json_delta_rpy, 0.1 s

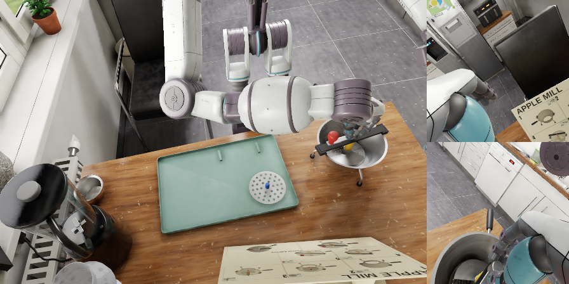R 470 197 925, 0 0 -100, -44 90 0, 13, tips 22 42 153, 35 76 155, 8 75 155. L 770 183 1175, 0 0 -100, -100 0 0, 119, tips 22 14 152, 30 -130 154, 6 -130 154. Camera 962 -180 1645, -59 -5 -81, 8 99 -12

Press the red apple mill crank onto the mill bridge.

{"right": {"position": {"x": -0.1, "y": -0.2, "z": 7.2}}}
